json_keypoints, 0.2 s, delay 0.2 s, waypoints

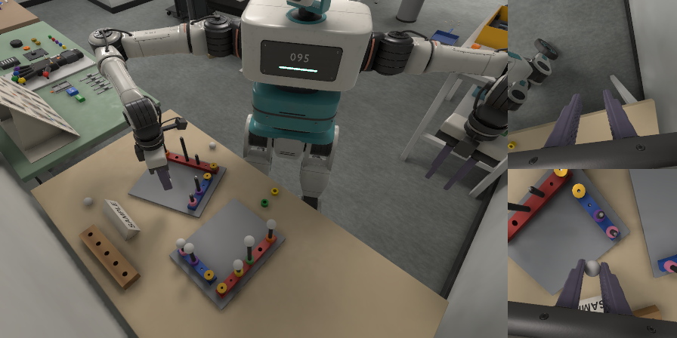R 390 -336 125, 0 -1 -100, 85 53 0, 25. L 309 400 228, 0 0 -100, 60 80 0, 37. Base. Camera 837 20 804, -62 -13 -77, -20 98 0
{"right": {"points": [389.9, -334.7, 245.1, 370.9, -347.8, 125.2, 409.4, -324.0, 125.0]}, "left": {"points": [309.6, 400.2, 347.7, 326.7, 423.0, 227.6, 292.1, 377.2, 227.7]}, "base": [0.0, 0.0, 0.000]}

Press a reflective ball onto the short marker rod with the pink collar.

{"right": {"points": [391.3, -272.6, 228.5, 382.1, -278.2, 108.6, 399.1, -267.4, 108.5]}, "left": {"points": [308.2, 401.1, 347.2, 326.8, 423.0, 227.2, 292.3, 377.1, 227.2]}, "base": [0.0, 0.0, 0.001]}
